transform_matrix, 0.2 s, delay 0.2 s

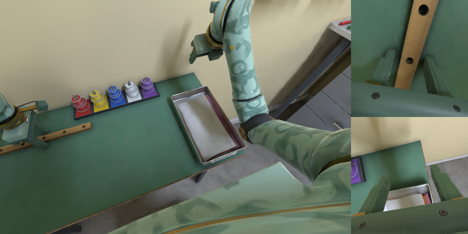R 562 -276 170, 50 -1 -87, -1 -100 0, 65. L 532 338 14, 0 0 -100, -100 0 0, 45. Base. Head -20 57. Camera 146 -24 524, 51 -19 -84, -35 -94 0
right matrix: 0.865 -0.006 0.502 0.562 -0.004 -1.000 -0.006 -0.276 0.502 0.003 -0.865 0.170; gripper: 0.065
left matrix: 0.002 -1.000 0.004 0.532 -1.000 -0.002 -0.002 0.338 0.002 -0.004 -1.000 0.014; gripper: 0.045
base: 0.000 0.000 0.000
head: -0.353 1.001

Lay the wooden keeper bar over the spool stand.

left matrix: 0.003 -1.000 0.004 0.533 -1.000 -0.003 -0.002 0.338 0.002 -0.004 -1.000 0.015; gripper: 0.000
head: -0.354 1.001
